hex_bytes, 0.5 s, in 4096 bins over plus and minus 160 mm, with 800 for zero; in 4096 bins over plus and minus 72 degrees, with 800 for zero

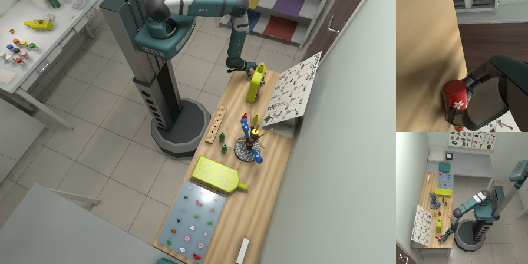R 321 1141 888, 55 72 -42, 60 0 80, 28, tips 16 24 124, 21 67 126, 4 66 126. Base. Camera 1163, -5 91 40, 100 6 0

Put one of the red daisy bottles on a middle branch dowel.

53F7FF69383384285CDE280382A7FA7FC7E77F480B7E57F7800800800
